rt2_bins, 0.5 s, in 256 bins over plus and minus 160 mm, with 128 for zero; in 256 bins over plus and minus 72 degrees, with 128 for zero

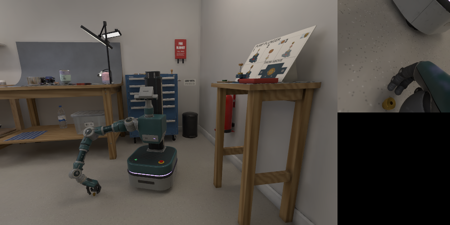R 311 -403 29, 1 0 -100, -53 85 0, 39, tips 15 20 125, 24 73 125, 6 74 126, -10 40 66, -21 39 60. Base. Camera 1221 445 884, -95 -23 -20, -23 97 -2

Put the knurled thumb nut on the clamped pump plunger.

0 128 128 123 128 128 128 173 128 128 128 128 126 128 128 128 128 128 128 129 129 128 128 128 128 128
